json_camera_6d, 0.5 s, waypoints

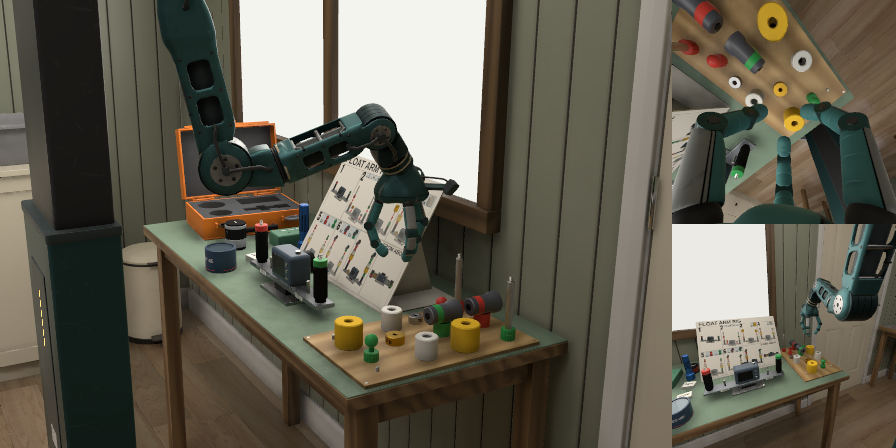R 119 48 1501, 1 98 21, -71 15 -68, 45, tips 0 -31 152, 27 15 152, -27 15 152. Base. Camera 635, 0 -96 -27
{"arm": {"position": [0.119, 0.048, 1.501], "rotation": [0.701, 0.138, -0.699, -0.713, 0.152, -0.685], "gripper": 0.045, "thumb": [0.000, -0.031, 0.152], "index": [0.027, 0.015, 0.152], "middle": [-0.027, 0.015, 0.152]}, "base": [0.000, 0.000, 0.000]}

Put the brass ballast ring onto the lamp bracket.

{"arm": {"position": [0.110, 0.180, 1.538], "rotation": [0.694, 0.134, -0.707, -0.719, 0.156, -0.677], "gripper": 0.046, "thumb": [0.000, -0.031, 0.152], "index": [0.027, 0.016, 0.152], "middle": [-0.027, 0.016, 0.152]}, "base": [0.000, 0.000, 0.000]}
